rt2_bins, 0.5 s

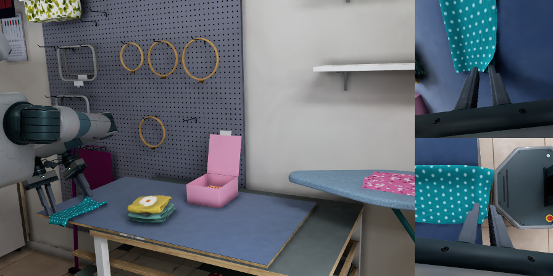R 338 112 40, 0 -32 -95, -98 17 -6, 19. L 545 111 44, 0 -55 -84, 1 84 -55, 20. Base. Camera -732 -1299 657, 84 50 -20, 50 -86 -4

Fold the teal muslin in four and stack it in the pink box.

0 128 126 162 147 119 98 210 128 148 158 134 129 135 210 128 128 128
